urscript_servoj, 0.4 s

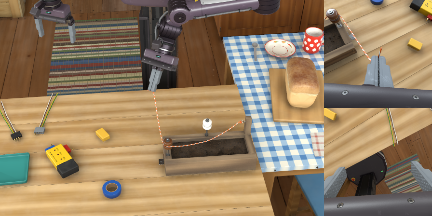R joints -18 129 30 123 -73 34 158, 396 -291 317, 0 0 -100, -23 -97 0, 110. L joints 88 40 -94 120 -63 -35 -40, 501 48 199, 57 -23 -79, -37 -93 0, 1. Torso joints 766. Camera 1865 247 1346, -74 -9 -67, -11 99 -2
servoj([-0.3164, 2.2513, 0.5218, 2.1462, -1.2713, 0.5864, 2.7553]) # right
rq_move(0) # right
servoj([1.5289, 0.7032, -1.6403, 2.1009, -1.0938, -0.6165, -0.6988]) # left
rq_move(254) # left
set_torso([0.766])

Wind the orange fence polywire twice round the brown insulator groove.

servoj([-0.3011, 2.2600, 0.5285, 2.1369, -1.2857, 0.6094, 2.7466]) # right
servoj([1.5847, 0.9529, -1.6718, 2.2020, -1.1432, -0.5836, -0.6144]) # left
rq_move(255) # left
set_torso([0.757])
